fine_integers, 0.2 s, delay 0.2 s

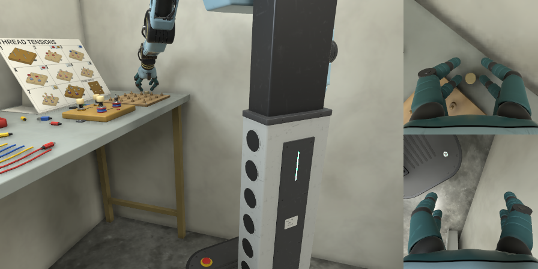R 134 -261 528, 22 -1 -98, 88 -42 20, 112, tips 19 -66 131, 19 66 131, -19 66 131, -19 -66 131. L 703 176 881, 64 -4 -77, -7 -100 0, 35, tips 19 25 131, 19 -25 131, -19 -25 131, -19 25 131. Base. Camera -653 503 1076, 86 -40 -31, -42 -91 -1
13413,-26069,52759,25323,16111,2704,11170,1858,-6593,13112,1857,6574,13120,-1857,6574,13120,-1857,-6579,13117,70308,17552,88094,29294,-1057,10668,3458,1886,2538,13099,1857,-2540,13119,-1857,-2477,13083,-1857,2496,13108,0,0,0

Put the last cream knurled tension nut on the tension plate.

13427,-26071,52755,25325,16111,2706,11170,1858,-6583,13117,1857,6567,13123,-1857,6567,13123,-1857,-6567,13123,70235,17536,87097,29299,-1065,10703,3468,1884,2537,13101,1857,-2564,13091,-1857,-2448,13093,-1857,2488,13084,-2,0,1
